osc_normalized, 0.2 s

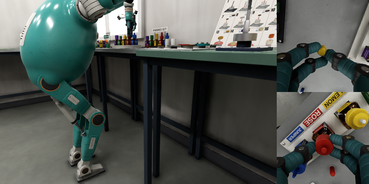R 399 -65 951, 0 0 -100, 62 78 0, 18, tips 0 -18 144, 12 18 146, -12 16 146. L 536 111 1009, 11 -6 -99, -98 -18 -10, 0, tips 0 11 145, 12 -11 147, -12 1 142. Base. Camera -270 -1100 883, 56 78 -28, 81 -58 -2

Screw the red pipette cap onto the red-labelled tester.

[0.002, 0.005, -0.001, -0.001, -0.001, -0.610, 0.95, 0.000, 0.007, -0.006, 0.000, -0.006, 0.000, 0.000, -0.006, -0.006, 0.000, 0.000, 0.000, 0.000, 0.000, 0.000, 1.00, 0.000, 0.000, 0.000, 0.000, 0.000, 0.000, 0.000, 0.000, 0.000, 0.000, 0.000, 0.000]
